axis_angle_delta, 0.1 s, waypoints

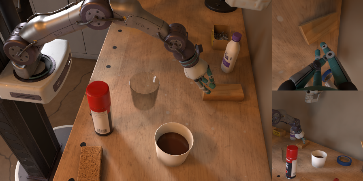R 659 18 74, 55 2 -83, 65 -63 42, 25, tips 0 28 109, 13 7 131, -12 7 130. Camera 526 -632 758, -11 65 -75, 99 15 -1

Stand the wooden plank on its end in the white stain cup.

position: 0.2 1.6 0.7; rotation: 0.60 -0.02 -0.80 12.6; gripper: 2.6; thumb: 0.0 -0.1 0.1; index: 0.0 0.0 0.0; middle: 0.0 0.0 0.1
